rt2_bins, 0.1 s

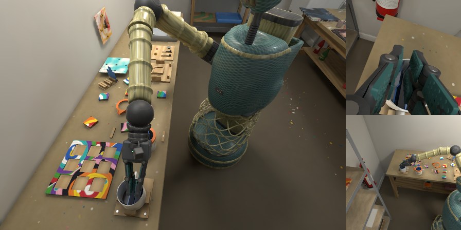R 890 217 139, 52 54 -66, 72 -69 1, 13. Base. Camera 902 419 682, -41 -50 -76, -78 62 1

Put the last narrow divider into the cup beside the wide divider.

0 123 118 139 128 128 121 225 128 128 128
